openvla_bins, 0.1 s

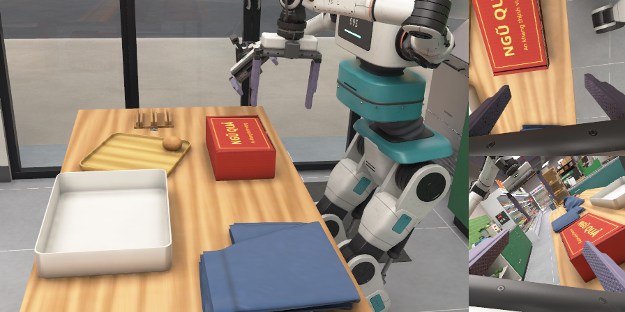R 68 -242 1780, 12 41 -90, -75 63 18, 128. L 116 -134 1458, -9 91 41, 99 3 17, 128. Base. Camera 691, 3 -91 -41

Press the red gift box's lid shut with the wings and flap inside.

128 128 128 128 128 128 255 128 128 128 128 128 128 255 128 128 128
